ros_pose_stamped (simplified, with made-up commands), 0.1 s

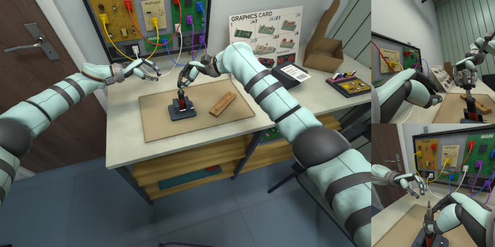R 665 72 150, -29 63 -72, 91 41 -1, 7, tips 13 26 104, 13 54 105, 5 37 53. L 700 166 152, 0 -82 -57, -77 36 -52, 7, tips 13 -30 105, 18 -49 106, 3 -49 106. Camera 216 9 513, 60 7 -79, 9 -100 -2
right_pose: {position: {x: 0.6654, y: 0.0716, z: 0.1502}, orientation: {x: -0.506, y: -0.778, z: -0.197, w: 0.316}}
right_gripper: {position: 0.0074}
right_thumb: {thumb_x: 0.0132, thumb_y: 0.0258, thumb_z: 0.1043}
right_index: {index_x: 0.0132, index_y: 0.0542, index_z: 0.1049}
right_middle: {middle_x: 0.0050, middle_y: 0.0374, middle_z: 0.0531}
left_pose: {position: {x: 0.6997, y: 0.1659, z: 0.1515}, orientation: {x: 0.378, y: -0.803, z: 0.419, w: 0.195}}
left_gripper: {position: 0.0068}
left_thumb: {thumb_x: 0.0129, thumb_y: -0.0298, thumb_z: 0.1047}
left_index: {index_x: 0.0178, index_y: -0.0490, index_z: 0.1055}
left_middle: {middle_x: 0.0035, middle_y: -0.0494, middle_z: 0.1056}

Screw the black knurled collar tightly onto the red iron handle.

right_pose: {position: {x: 0.6651, y: 0.0716, z: 0.1382}, orientation: {x: -0.506, y: -0.778, z: -0.198, w: 0.316}}
right_gripper: {position: 0.0000}
right_thumb: {thumb_x: 0.0134, thumb_y: 0.0331, thumb_z: 0.1020}
right_index: {index_x: 0.0140, index_y: 0.0471, index_z: 0.1027}
left_pose: {position: {x: 0.6996, y: 0.1660, z: 0.1515}, orientation: {x: 0.378, y: -0.802, z: 0.419, w: 0.195}}
left_gripper: {position: 0.0067}
left_thumb: {thumb_x: 0.0130, thumb_y: -0.0299, thumb_z: 0.1047}
left_index: {index_x: 0.0178, index_y: -0.0487, index_z: 0.1058}
left_middle: {middle_x: 0.0035, middle_y: -0.0496, middle_z: 0.1057}
